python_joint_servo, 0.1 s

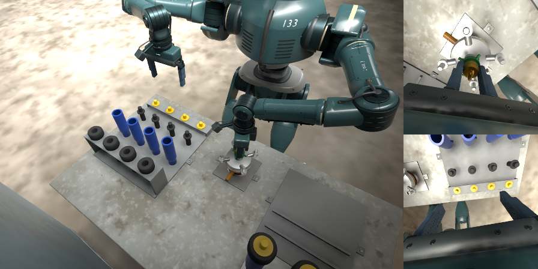R joints 112 70 -94 127 -74 99 -121, 337 -272 1027, -1 -1 -100, 0 -100 1, 110. L joints 90 22 -106 107 -94 75 -165, 389 38 848, 0 0 -100, -94 -33 0, 29. Torso joints 364. Base. Camera 868 186 1537, -54 -34 -77, -48 88 -5
right.servo_j([1.949, 1.218, -1.634, 2.222, -1.286, 1.731, -2.119])
right.gripper.move(0.110)
left.servo_j([1.577, 0.377, -1.845, 1.859, -1.649, 1.306, -2.886])
left.gripper.move(0.029)
torso.move(0.364)
base.move(0.000, 0.000, 0.000)

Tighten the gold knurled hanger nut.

right.servo_j([1.949, 1.218, -1.635, 2.221, -1.287, 1.731, -2.120])
left.servo_j([1.577, 0.373, -1.846, 1.854, -1.647, 1.307, -2.898])
left.gripper.move(0.044)
